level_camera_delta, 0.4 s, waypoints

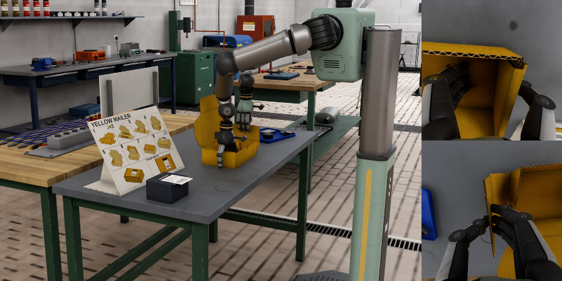R 172 548 2435, 1 100 0, -46 0 -89, 0, tips 0 -10 144, 23 6 146, 0 6 147, -23 6 146. L 65 640 2173, -2 100 0, -45 -1 -89, 80, tips 0 49 145, 23 -48 147, 0 -49 147, -23 -48 147. Base. Camera 661, 0 24 97, 100 0 0

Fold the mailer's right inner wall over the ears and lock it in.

R486489475521500489500t500504498i500498499m500497499r500498499 L499508498498499503499t500500500i500495501m500501500r500500500 B500500500
